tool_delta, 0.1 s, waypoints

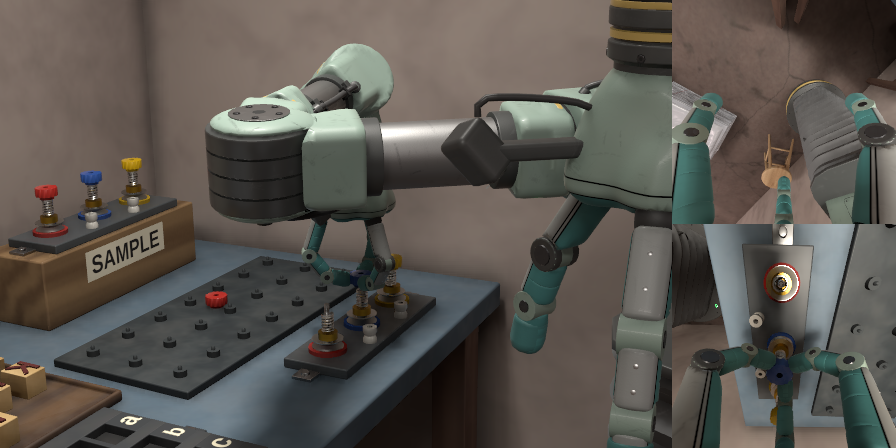R 14 406 1143, 0 100 1, -55 0 84, 20, tips 0 -18 131, 10 8 131, -18 12 131. L 147 210 447, 0 100 0, -59 0 81, 142, tips 0 82 147, 71 -41 147, -71 -41 147. Base. Camera 468, -1 28 96, 100 2 0

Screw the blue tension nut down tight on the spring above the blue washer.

R497500500501500572484t500512492i485498491m522482480 L500500500500500500500 B500500500
